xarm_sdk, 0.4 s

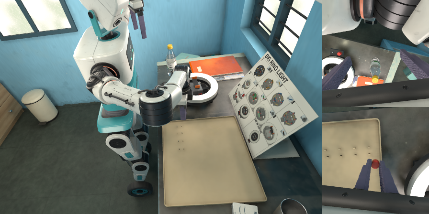R 361 -193 69, 0 -1 -100, 26 97 0, 20. L 184 223 342, 0 0 -100, -35 94 0, 128. Base. Camera 294 -822 789, -4 70 -71, 99 -6 -11
right.set_servo_cartesian([361.0, -192.7, 68.8, -179.8, 0.3, 165.1])
right.set_gripper_position(134)
left.set_servo_cartesian([184.1, 222.6, 341.8, 179.9, 0.1, -159.2])
left.set_gripper_position(850)
base.move(0.0, 0.0, 0.0)

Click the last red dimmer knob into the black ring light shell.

right.set_servo_cartesian([332.3, -83.7, 101.2, -180.3, -0.1, 166.6])
right.set_gripper_position(3)
left.set_servo_cartesian([183.9, 222.7, 341.9, 180.0, 0.1, -159.2])
base.move(-0.1, -0.1, 0.0)
